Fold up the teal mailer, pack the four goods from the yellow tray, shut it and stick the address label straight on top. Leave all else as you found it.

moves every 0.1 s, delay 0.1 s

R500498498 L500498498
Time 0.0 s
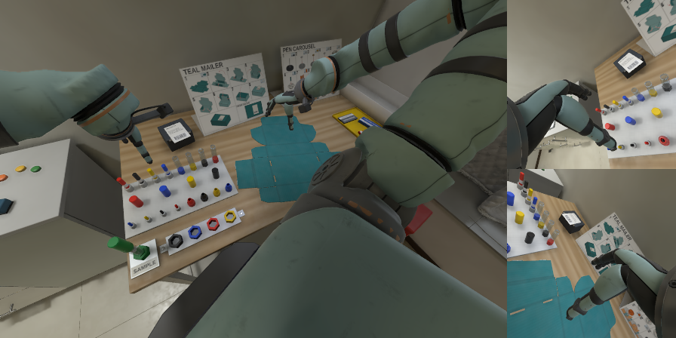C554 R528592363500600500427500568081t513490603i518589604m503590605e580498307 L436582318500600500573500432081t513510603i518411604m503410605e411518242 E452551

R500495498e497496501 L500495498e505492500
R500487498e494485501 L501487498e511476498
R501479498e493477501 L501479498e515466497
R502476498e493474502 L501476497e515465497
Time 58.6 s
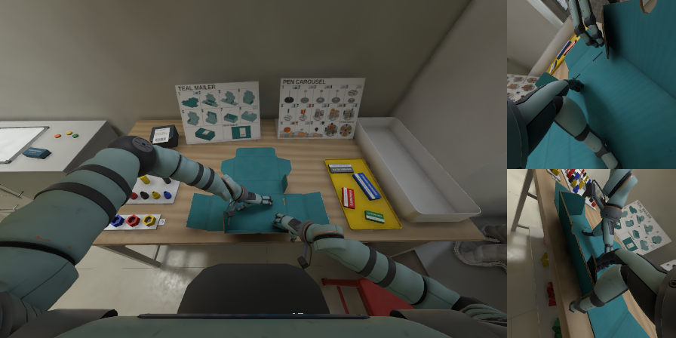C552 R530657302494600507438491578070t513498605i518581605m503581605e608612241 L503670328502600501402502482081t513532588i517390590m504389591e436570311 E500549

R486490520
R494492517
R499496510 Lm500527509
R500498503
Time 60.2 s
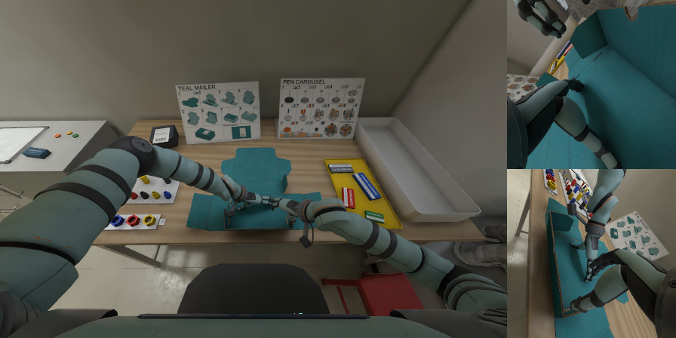C552 R527643309494600507429491570063t513501605i518576605m503577605e610607255 L503670328502600502402503482081t513532588i517390590m504391591e436570311 E500549

R507500517500482501500t500511500i500488500m500488500 Lm500524509
R507500517499482500500t500510500i500495500m500495500
R507500517500482500500t500503500i500496500m500495500 Lt498489509m499523510
R507500517500482501500t500503500m500497500
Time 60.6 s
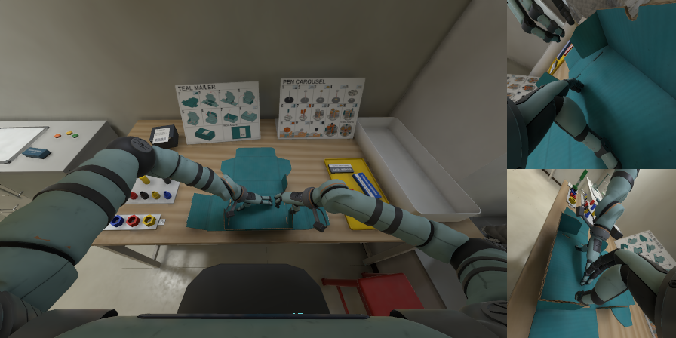C552 R530643316492600504412491547035t513515605i518562605m503563605e615596265 L503670328503600502402503482081t513532588i517390590m504392591e435570311 E500549

R507500518500481501500i500497500m500499500 Lm499522510
R507500521500482500500t501511497i500492498m500497499
R505501528501486499500t500502500i500499500m500499500 Lm499521509
R504502536501490497500t500508498i500496499m500496499 Lt499489508
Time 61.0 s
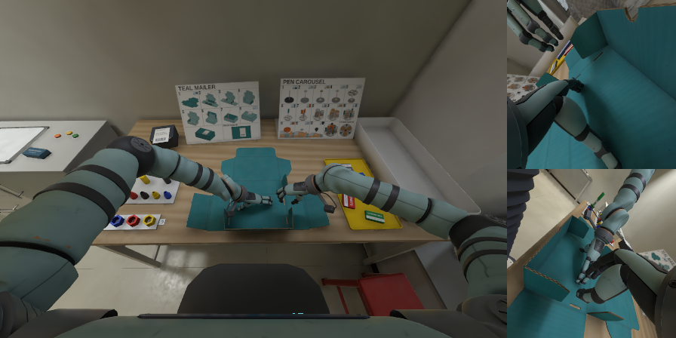C552 R533643324490599502403490520027t513520604i518558605m503561605e614589274 L503670328503600502402503482081t512531589i517390590m504391592e436570311 E500549

R504502544502493495500t499497501i500504501m500500501
R503503550503496494500t500497501 Lm499520509
R503503553503497494500
R503503550503498495500 Lm499519509
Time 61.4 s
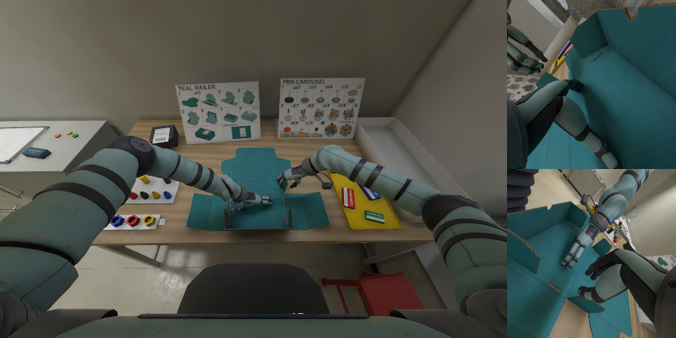C552 R535645342496600504400495508025t513521604i518558605m503559605e604588286 L503670328503600502402503482081t513531589i517390590m504391592e436570311 E500549

R501501531502499497500 Lt499489507
R500500510 Lm499519509
R501500501501500499500 Lm499518509
R501500500
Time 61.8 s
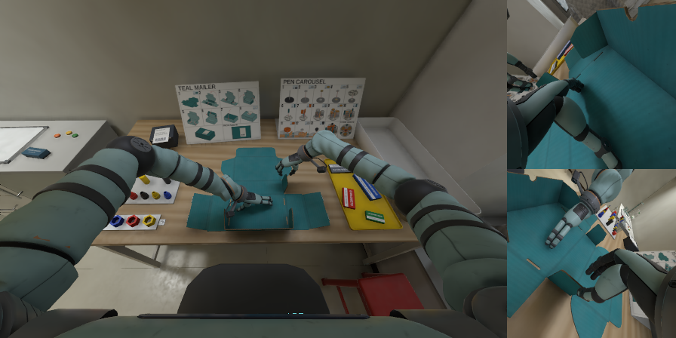C552 R536645356500600506400499506027t513520605i518560605m503559606e595587293 L503670328503600502402503482081t513531589i517390590m504391592e436570310 E500549

hold
Lm499517508
hold
R501500501 Lt498490508m498517508
hold
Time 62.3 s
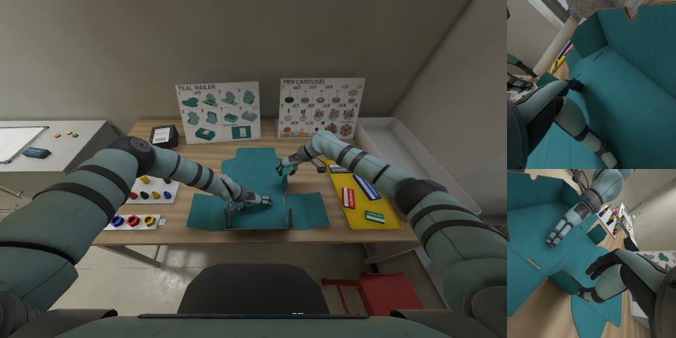C552 R536645356500600507400500506027t513520605i518560605m503559606e595587293 L503670328503600502402503482081t513531589i517390590m504391592e436570310 E500549

Lm498516508
hold
hold
R501508501t500506500i500495500m500494500 Lm498515508
R501517501
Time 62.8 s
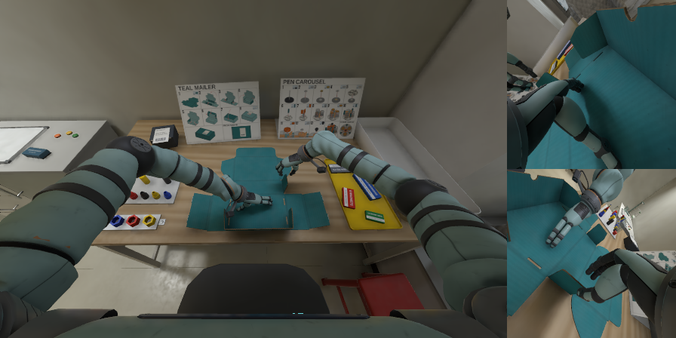C552 R537646356500600507400500506027t513520605i518559605m503559606e595587293 L503670328503600502402503482081t513531589i517390590m504391592e436570310 E500549

R501519501t500506500i500495500m500494500 Lm498514507
R501517501t500505500i500495500m500494500
R501511501t500505500i500495500m500494500
R499503501t500505500i500495500m500494500 Lt499490508
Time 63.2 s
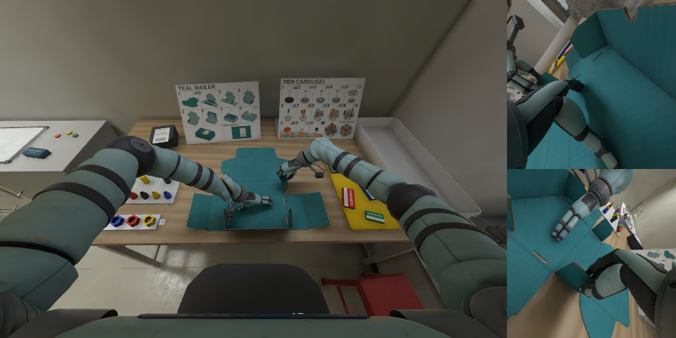C552 R537654356500600506400500506012t513527605i518553605m503551606e592591293 L503670328503600502402503482081t513531589i517390590m504391591e436570310 E500549

Rt500505500i500494500m500494500 Lm498513507
R498499501t500505500i500494500m500494500
Rt500506500i500494500
Rt500506498i499495499m500497498 Lm498512507
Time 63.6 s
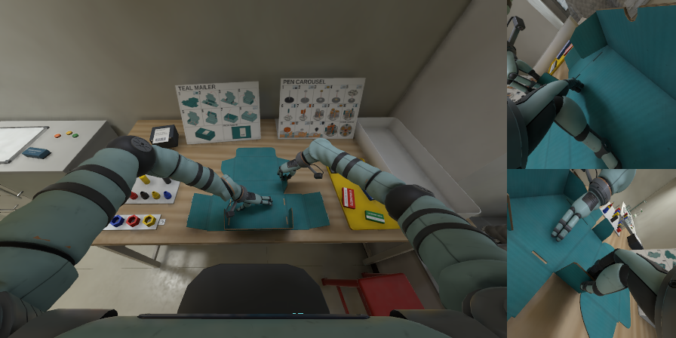C552 R536654356500600507400500506002t513531605i518546606m503545606e591592293 L503670328502600501402502482081t513531589i517390590m503391591e436570311 E500549

Rt501517493i499491495m501493496
Rt503527485i499485491m501490493
R500499500t504529483i499483490m501488493
R500495493501496500500t504529484 Lm498511507
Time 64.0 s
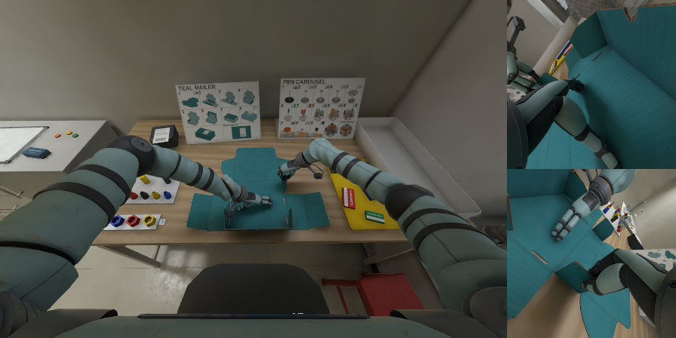C552 R536654356500600506400500506000t513534604i516544604m504545605e591592293 L503670328502600501402502482081t513531589i517390590m503391591e436570311 E500549

R500490487502493500500t504528485
R500490483500495500500
R501492481
R501495479501500500500 Lt499491507m498510507
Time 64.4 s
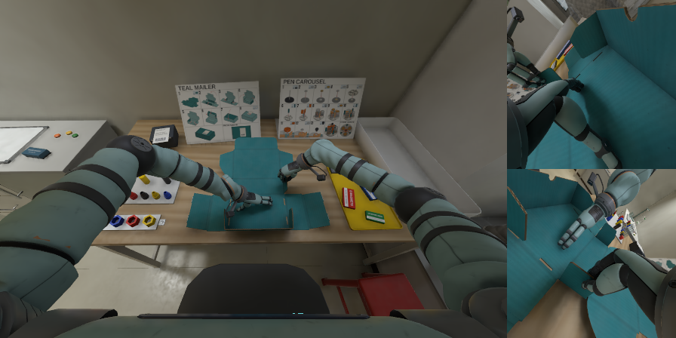C552 R536651350500600508400500499000t512534604i516544604m503544605e596591290 L503670327502600501402502482081t513531589i517390590m504390591e436570310 E500549

R501498478505500500500
R501500477508500500500
R501502478510500501500 Lt498491507
R501505479512500501500 Lm497510506
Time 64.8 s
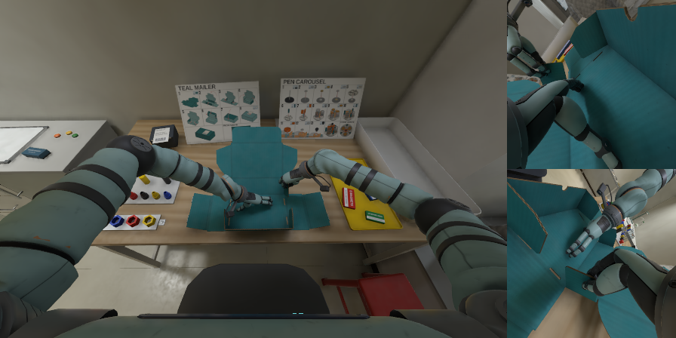C552 R536650341500598519400501499000t511534604i516543604m503544604e604592283 L503670328502600501402502482081t513531589i517390590m504390591e436570310 E500549

R501507480514500500500
R501508482515500500500t507529484m501490495 Lt498491506m497509506
R501509483515500501500
R501510485515500501500
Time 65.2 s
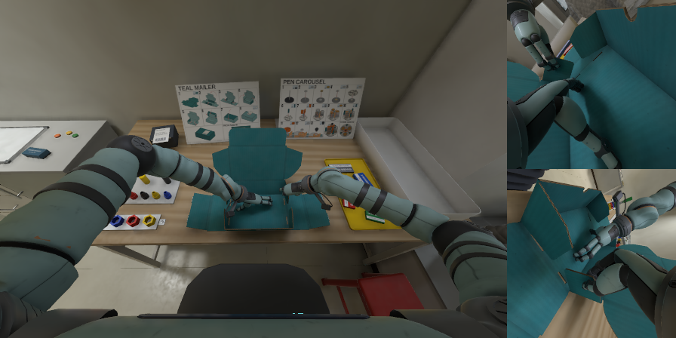C552 R536652335500591542400500499000t511534604i516543604m502544604e611596272 L503670328502600501402502482081t513531589i517390590m503390591e436570311 E500549

R500511488516500500500
R500511492516500500500
R501511496514500500500 Lm498508506
R501509498508501500500
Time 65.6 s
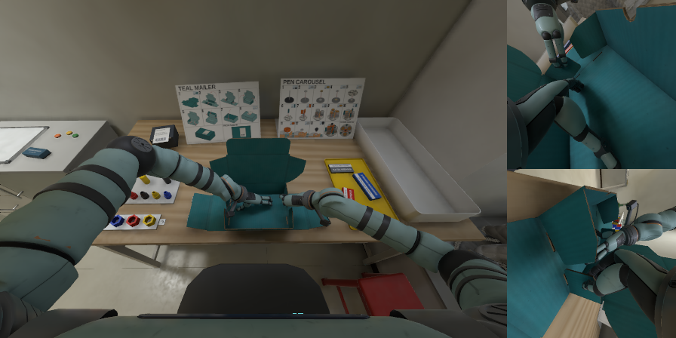C552 R536655331499578563400500498000t511534604i516543604m502544604e612604260 L503670328502600502402502482081t512531589i517390590m503390591e436570311 E500549

Lt500491507
R501504503500500500500
Lt501492507
Rm502491497 Lm499508506
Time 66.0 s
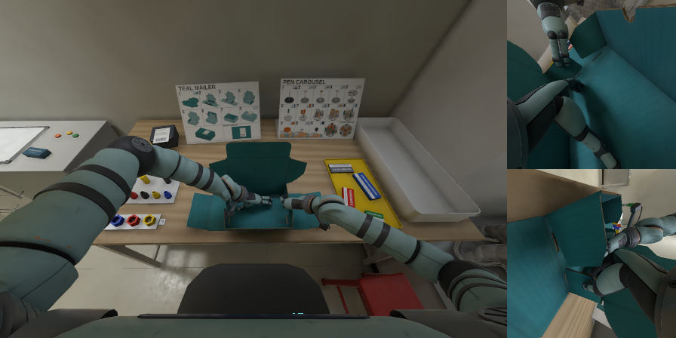C551 R536656331499574568400500499000t511534604i516543604m502544604e611606255 L503670328502600502402502482081t512531589i517390590m503390591e436570311 E500549

L498509500
L499496499499500501500
L500479498500499500500t501492506m500508506
Rt508529484i500483492m501490495 L500463496501495496500m501503502
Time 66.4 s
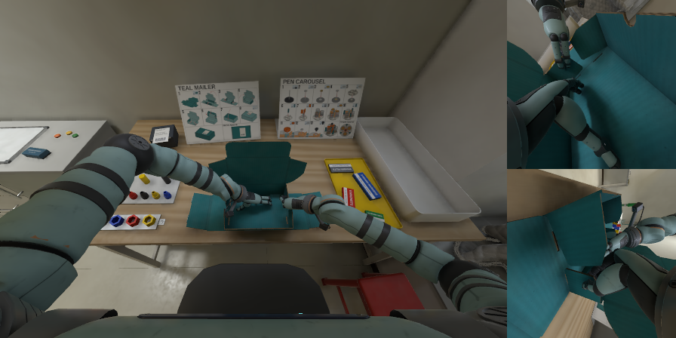C552 R536656330499574568400500499000t511534604i516543604m503544605e611606254 L502667327502600501402502482081t512526593i517390590m502395595e435569310 E500549

L498455492501491492500t501504497m501495496
L496458487502489490500t500507494m501493495
L495464483503487489500t500507494m501494495
L494472479503486490500
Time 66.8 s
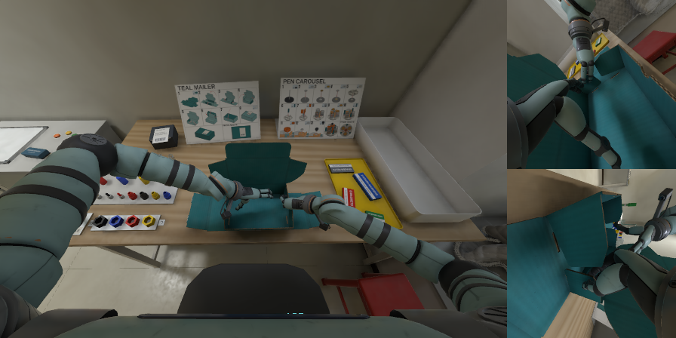C552 R536656330499574568400500499000t511534604i516543605m501544605e611606254 L502652323511599504405512471081t513527592i517390590m503392593e418566307 E500549

L494480476504486492500
L494487473505486492500
L494491471505486492500e478541461
L494492470505485492500e483539459
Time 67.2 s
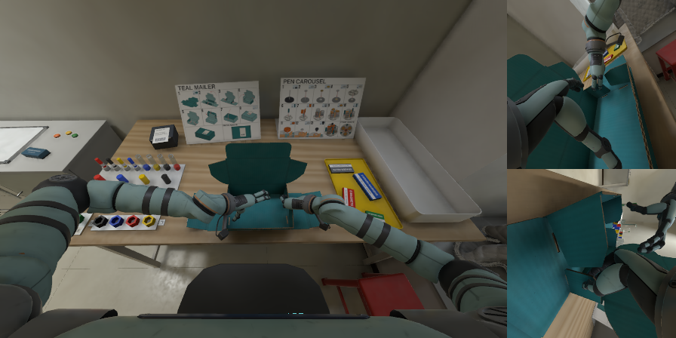C552 R536656330499574567400500499000t511534604i516543605m501544605e611606254 L500642312523596515418528451081t513531589i517390590m504389591e401582293 E500549

L495495472505486492500e489538459
L497511482503491495500
R501503500500501500500 L499526496
R501503500506501500500 L500520515
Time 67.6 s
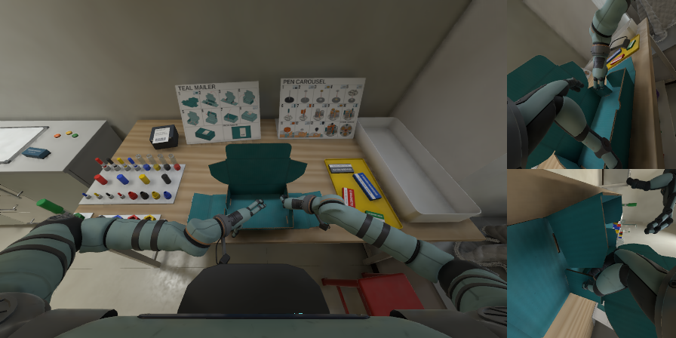C552 R536656331499574568400500499000t511534604i516543605m501544605e611606255 L498645303528593524430537440081t513531589i517390590m504389591e396597277 E500549

R501504499512500500500 L500507527
R501504499514500500500 L500500519
R501504498515500500500
R501504498516501500500 L500499501
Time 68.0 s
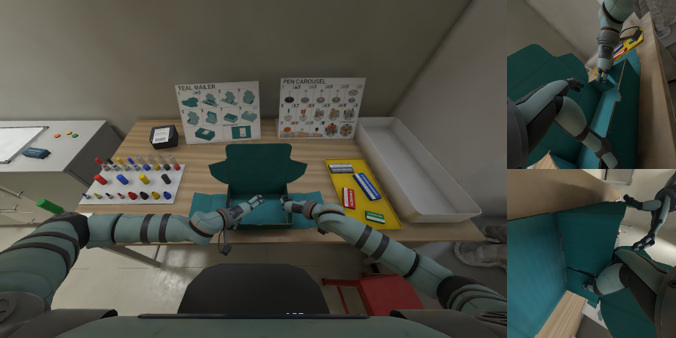C552 R536657330499560580400500499000t511534604i516543605m501544605e609610247 L498648311528593524429537440081t513531589i517390590m504389591e398598278 E500549

R500503499515501500500 Lt499500500
R500502499509500500500
R501503499
hold
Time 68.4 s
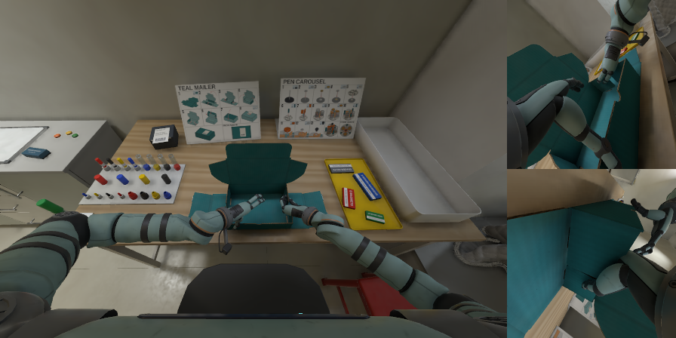C552 R536657330499547588400500499000t512534604i516543605m501544606e606615240 L498648311528593524429537440081t513531589i517390590m504389591e398598279 E500549

hold
hold
L500484493e496493503
L497470488499500500500e491485505
